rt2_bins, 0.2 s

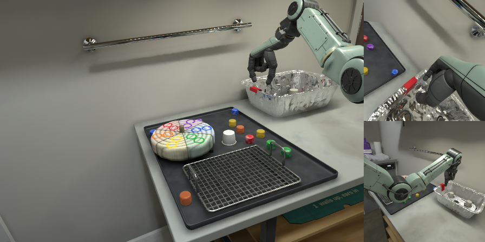R 776 150 128, 1 0 -100, 77 64 1, 26, tips 19 25 148, 20 87 150, 8 52 89, -13 48 79. Camera -122 405 386, 91 7 -41, 3 -99 -10

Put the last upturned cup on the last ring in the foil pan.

0 98 147 133 128 128 128 198 128 128 128 128 128 128 128 128 128 128 128 128
